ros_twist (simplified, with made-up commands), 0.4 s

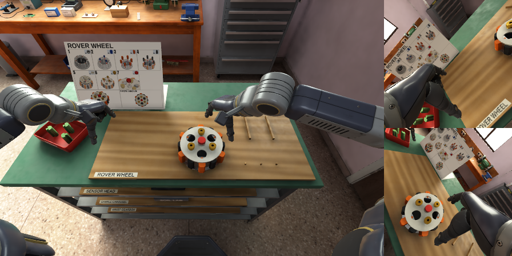R 466 -87 194, 0 0 -100, 85 53 0, 96, tips 15 -12 123, 24 105 124, 7 106 125, -10 40 66, -22 39 60. L 474 296 173, 0 0 -100, -96 26 0, 71, tips 15 13 123, 15 -104 124, 6 -44 74, -10 -40 66, -21 -39 60. Base. Head 0 52. Camera 109 2 638, 61 0 -79, 0 -100 0

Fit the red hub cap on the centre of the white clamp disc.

right_twist: {linear: {x: -0.040, y: -0.254, z: 0.071}, angular: {x: 0.01, y: 0.01, z: -0.51}}
right_gripper: {position: 0.096}
right_thumb: {thumb_x: 0.000, thumb_y: 0.000, thumb_z: 0.000}
right_index: {index_x: 0.000, index_y: 0.000, index_z: 0.000}
right_middle: {middle_x: 0.000, middle_y: 0.000, middle_z: 0.000}
right_ring: {ring_x: 0.000, ring_y: 0.000, ring_z: 0.000}
right_little: {little_x: 0.000, little_y: 0.000, little_z: 0.000}
left_twist: {linear: {x: 0.000, y: -0.001, z: 0.001}, angular: {x: 0.00, y: 0.00, z: 0.00}}
left_gripper: {position: 0.071}
left_thumb: {thumb_x: 0.000, thumb_y: 0.000, thumb_z: 0.000}
left_index: {index_x: 0.000, index_y: 0.000, index_z: 0.000}
left_middle: {middle_x: 0.000, middle_y: 0.000, middle_z: 0.000}
left_ring: {ring_x: 0.000, ring_y: 0.000, ring_z: 0.000}
left_little: {little_x: 0.000, little_y: 0.000, little_z: 0.000}
cmd_vel: {linear: {x: 0.000, y: 0.000}, angular: {z: 0.000}}
head: {pan: 0.00, tilt: 0.00}
